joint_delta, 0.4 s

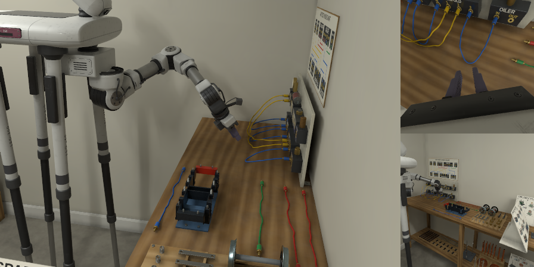R joints -62 109 95 122 112 79 -99, 758 76 136, 48 32 -82, 55 -83 0, 25. Torso joints 684. Base. Camera 834 -1374 717, -14 92 -37, 98 17 4

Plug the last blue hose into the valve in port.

R500499501498500499501500 B450446500
